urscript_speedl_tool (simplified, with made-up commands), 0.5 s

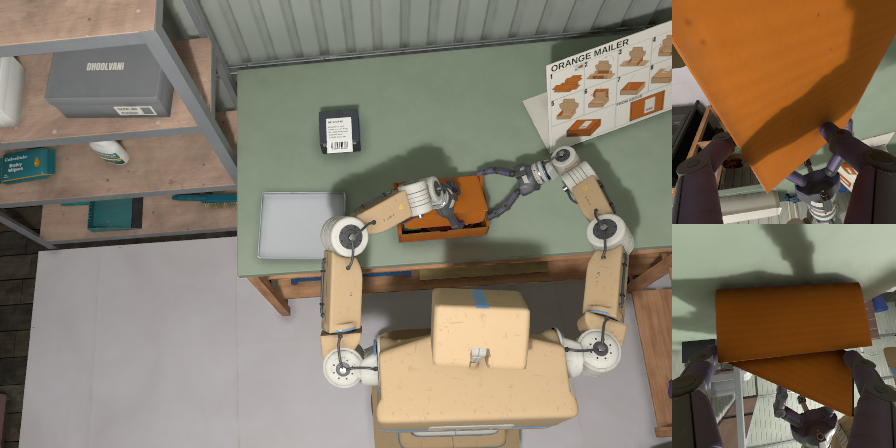R 267 1762 667, -87 46 -19, 14 -14 -98, 126, tips 0 -72 146, 0 71 146. L 185 1721 616, 44 89 13, -6 -11 99, 71, tips 0 45 146, 0 -42 146. Base. Camera 2620, -9 94 32, 100 9 0

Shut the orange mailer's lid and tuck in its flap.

right: speedl(in_tool([0.000, 0.000, 0.000, 0.00, 0.00, 0.00]), a=5)
right: rq_move(2)
right: set_thumb([0.000, 0.001, 0.002])
right: set_index([0.000, 0.000, 0.000])
left: speedl(in_tool([0.012, -0.031, 0.025, 0.16, -0.01, -0.08]), a=5)
left: rq_move(85)
left: set_thumb([0.000, 0.031, 0.001])
left: set_index([0.000, -0.043, 0.003])
set_base([0.000, 0.000, 0.000])
